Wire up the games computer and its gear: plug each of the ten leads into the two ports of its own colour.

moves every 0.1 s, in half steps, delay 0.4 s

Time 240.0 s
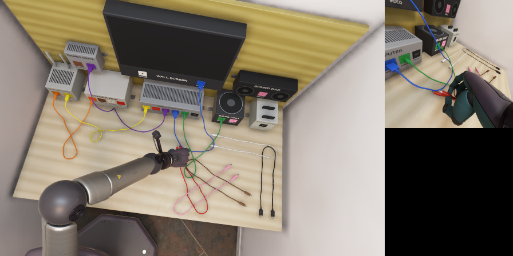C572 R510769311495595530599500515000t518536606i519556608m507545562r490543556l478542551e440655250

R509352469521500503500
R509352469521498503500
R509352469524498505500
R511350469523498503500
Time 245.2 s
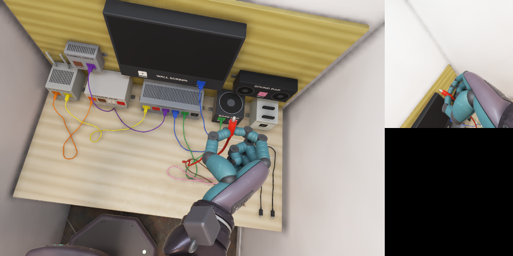C572 R522593280486535593599500515000t519537606i519556608m507545563r490543556l478542551e441634195

hold
hold
hold
hold
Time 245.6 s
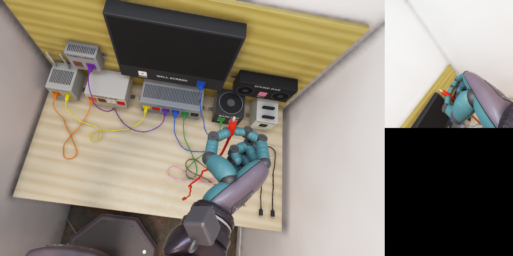C572 R522593280486535593599500515000t519537606i519556608m507545563r490543556l478542551e441634195

hold
hold
hold
hold
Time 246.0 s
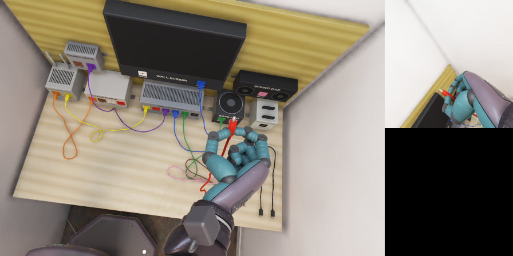C572 R522593280486535593599500515000t519537606i519556608m507545563r490543556l478542551e441634195

hold
hold
hold
hold
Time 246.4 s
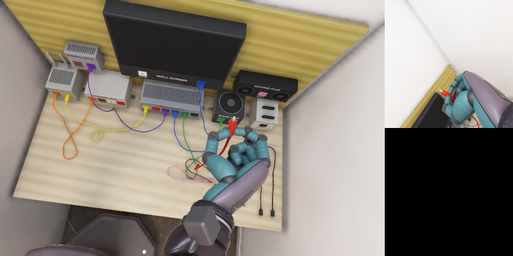C572 R522593280486535593599500515000t519537606i519556608m507545563r490543556l478542551e441634195

hold
hold
hold
hold
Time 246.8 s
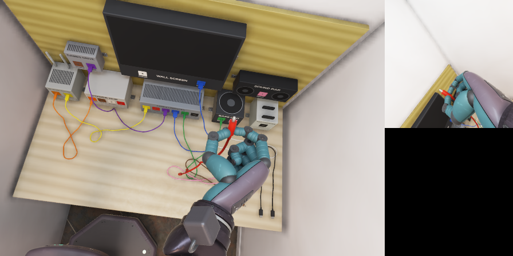C572 R522593280486535593599500515000t519537606i519556608m507545563r490543556l478542551e441634195

hold
hold
hold
hold
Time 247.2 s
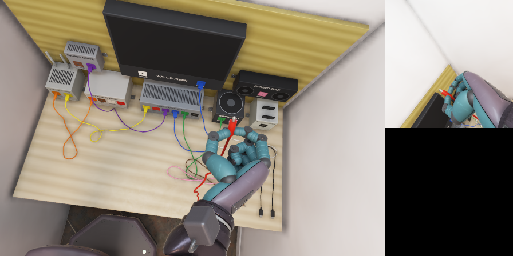C572 R522593280486535593599500515000t519537606i519556608m507545563r490543556l478542551e441634195

hold
Rt501518489i504483488
hold
hold
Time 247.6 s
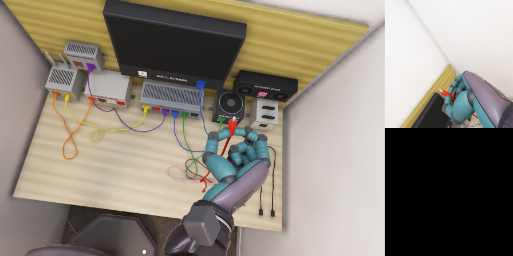C572 R522593280486535593599500515000t519537606i519556608m507545563r490543556l478542551e441634195

hold
hold
hold
hold
